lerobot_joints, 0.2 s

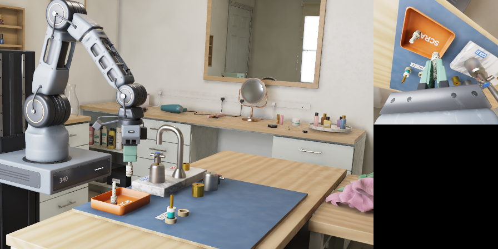R joints -3 8 131 0 41 -35, 387 17 155, 0 0 -100, -61 79 0, 9. Torso joints 524. Base. Camera 1169 -1075 470, -47 87 -15, 87 48 5
{"j1.pos": -2.8, "j2.pos": 7.8, "j3.pos": 131.0, "j4.pos": 0.3, "j5.pos": 41.0, "j6.pos": -35.1, "grip.pos": 9, "t1.pos": 523.5, "forward.pos": 0.0, "left.pos": 0.0, "turn_left.pos": 0.0}

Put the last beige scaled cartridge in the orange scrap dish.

{"j1.pos": -1.4, "j2.pos": 10.5, "j3.pos": 132.6, "j4.pos": -0.1, "j5.pos": 36.8, "j6.pos": -36.1, "grip.pos": 0, "t1.pos": 523.6, "forward.pos": 0.0, "left.pos": 0.0, "turn_left.pos": 0.0}
